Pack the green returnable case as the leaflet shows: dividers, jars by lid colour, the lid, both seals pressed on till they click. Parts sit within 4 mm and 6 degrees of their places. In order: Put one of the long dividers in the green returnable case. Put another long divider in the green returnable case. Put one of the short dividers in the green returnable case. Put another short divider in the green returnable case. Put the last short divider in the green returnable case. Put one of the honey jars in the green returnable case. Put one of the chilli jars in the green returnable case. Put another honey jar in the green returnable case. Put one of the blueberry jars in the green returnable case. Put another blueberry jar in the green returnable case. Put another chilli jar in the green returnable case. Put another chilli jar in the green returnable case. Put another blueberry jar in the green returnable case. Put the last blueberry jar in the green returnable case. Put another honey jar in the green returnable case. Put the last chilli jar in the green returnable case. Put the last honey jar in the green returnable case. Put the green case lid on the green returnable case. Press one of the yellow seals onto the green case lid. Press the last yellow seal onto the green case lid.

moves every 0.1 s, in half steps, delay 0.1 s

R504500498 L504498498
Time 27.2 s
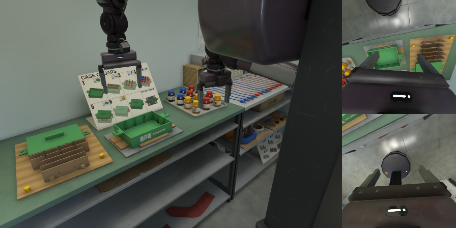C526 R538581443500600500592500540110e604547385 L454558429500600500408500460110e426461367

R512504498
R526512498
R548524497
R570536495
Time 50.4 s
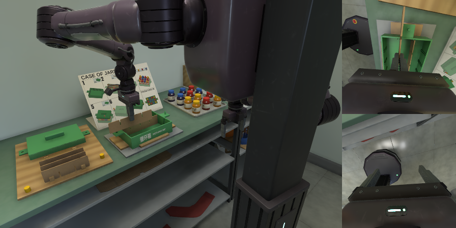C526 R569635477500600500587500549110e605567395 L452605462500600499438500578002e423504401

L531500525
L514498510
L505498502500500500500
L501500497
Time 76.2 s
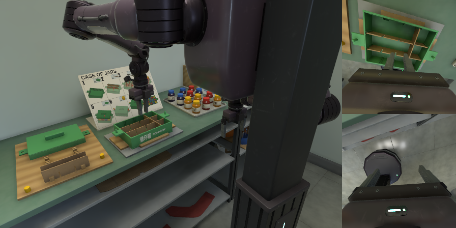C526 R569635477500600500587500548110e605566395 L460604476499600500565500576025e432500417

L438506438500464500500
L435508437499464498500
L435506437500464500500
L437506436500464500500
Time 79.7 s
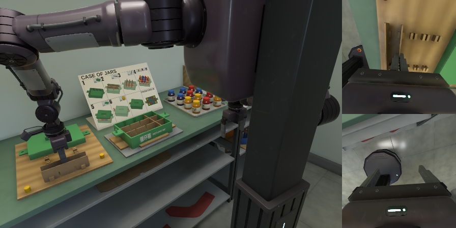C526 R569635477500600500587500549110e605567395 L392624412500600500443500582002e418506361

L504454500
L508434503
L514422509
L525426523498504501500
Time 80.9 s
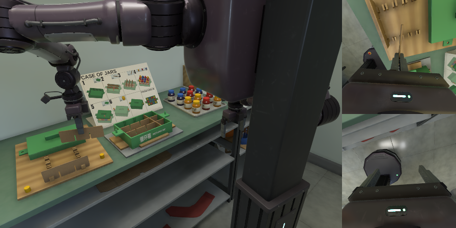C526 R569635476500600500587500549110e605567395 L409600429499600500478500598002e418500362

L563502555500538500500
L560502554500536500500
L560502554502536499500
L560502554502538499500e507494566
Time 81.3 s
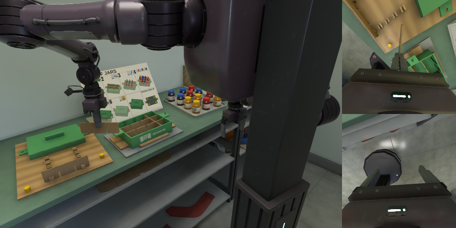C526 R569635477500600500587500549110e605567395 L422601441499600499507501600002e417499375

Re499500503 L560502554500538500500
L560500554500536500500
L561502556500536500500
L560504554500538500500
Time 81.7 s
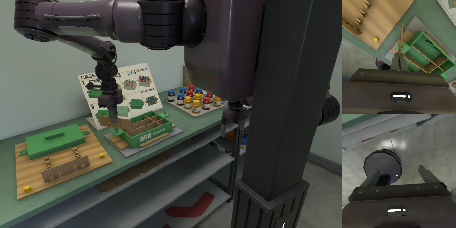C526 R569635477500600500587500549110e605567395 L435601454500600500535500594002e420497390

L560502554500538500500
L559502553500536500500
L556502552500536500500
L551504546502536499500
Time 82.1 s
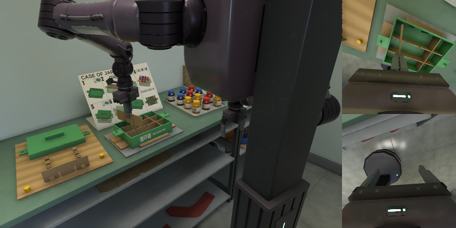C526 R569635477500600500587500549110e605567394 L449603466500600499561501580002e425498406

L544508536502534499500
L532516526500520500500
L522520520
L512512510
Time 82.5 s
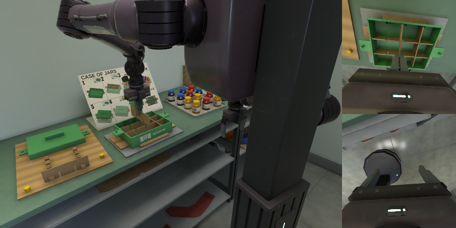C526 R569635477500600500587500549110e605567394 L458605475500600499577501563002e431500416

hold
L501500497503502501500
hold
L501498497500500500500
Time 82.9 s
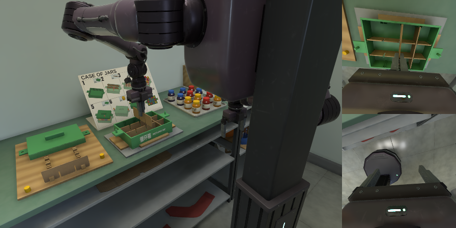C526 R569635477500600500587500549110e605567394 L460607476500600500578500563002e433501418

L502500499
L500510500
L500524500
L500534500
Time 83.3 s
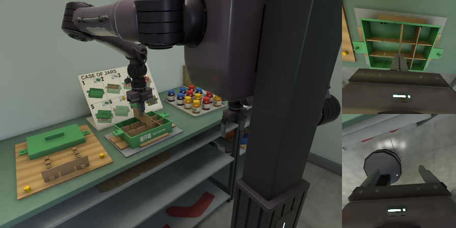C526 R569635477500600500587500549110e605567394 L459608476500600500578500563002e433502418

L501540497
L501542497
L501542497
L501532497
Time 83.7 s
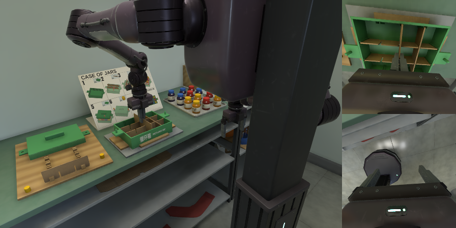C526 R569635477500600500587500549110e605567394 L459617477500600500578500563002e434507420

L499520498
L501510497
L501502497
hold
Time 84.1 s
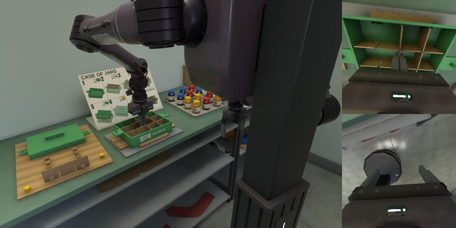C526 R569635477500600500587500549110e605567394 L459622477500600500578500563002e435510420

hold
L501500497500500500520
hold
hold
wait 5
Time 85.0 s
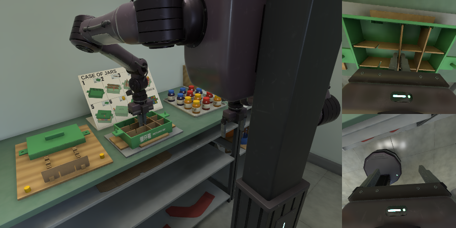C526 R569635477500600500587500549110e605567394 L459622476500600500578500563016e435510420

hold
hold
L500488500
L500468500
L497448495
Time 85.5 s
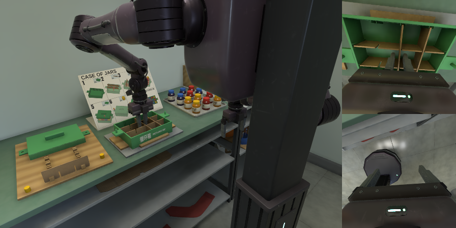C526 R569635477500600500587500549110e605567394 L459622476500600500578500563022e435509420

L490432485
L483434475500496500503e476456472
L473452466500486500500
L467470459498474501500
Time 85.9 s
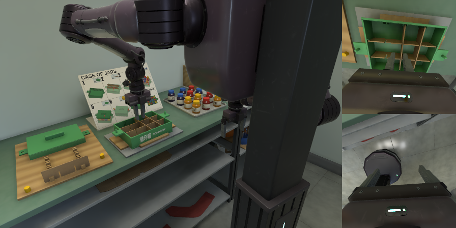C526 R569635477500600500587500549110e605567394 L457608474500600500577500564022e431501415

L463484456499468498500
L459494451500464500500
L453500445500464500500
L452504442500464500500
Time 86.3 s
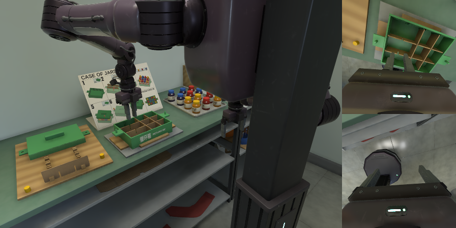C526 R569635477500600500587500549110e605567394 L448604464500600500560500580025e424499404

L451506440500464500500
L450508438498464501500
L448508439498464501500
L449506441500464500500e488500438
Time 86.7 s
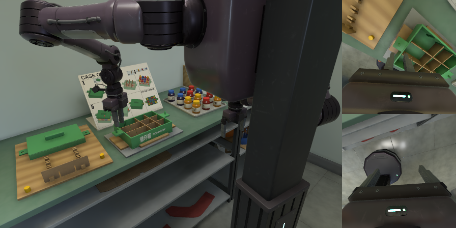C526 R569635477500600500587500549110e605567394 L437606451500600500535500594025e419501389

L451506440500464500500e494496437
L451506440500464500500
L450506438500464500500
L451506440500464500500
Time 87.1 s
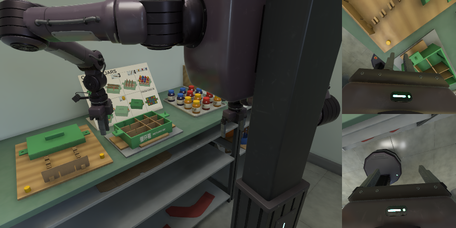C526 R569635477500600500587500549110e605567394 L425608438500600500507500600025e417501374

L451506440498464501500
L449506441499464503500
L449506441501464502500
L451506440500464500500
